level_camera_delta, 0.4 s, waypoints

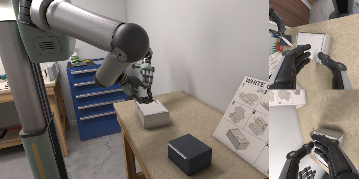R 43 330 821, 69 69 22, -67 72 -19, 0, tips 0 -8 144, 23 3 146, 0 6 147, -23 5 146. L 41 347 1066, -11 75 -66, -27 61 74, 19, tips 0 19 145, 23 -18 147, 0 -18 147, -23 -18 147. Base. Camera 1367, -2 33 95, 100 7 0

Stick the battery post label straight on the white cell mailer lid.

R478505572499506502500t500503499i500500499m500496499r500500500 L502501497500500500501t500500501i500500500m500500500r500500500 B500500500
